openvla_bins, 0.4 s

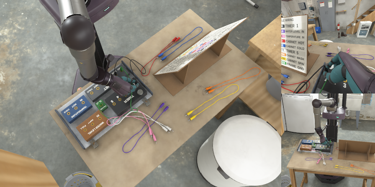R -25 -47 1179, 55 -11 83, 64 69 -33, 1, tips 16 34 124, 16 56 126, 7 45 63, -10 43 56, -22 42 51. Base. Camera 1149, -5 -38 -92

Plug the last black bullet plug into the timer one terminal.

129 130 132 131 128 128 2 128 128 128 128 128 128 128 128 128 128 128 128 128 128 128 128 128 128
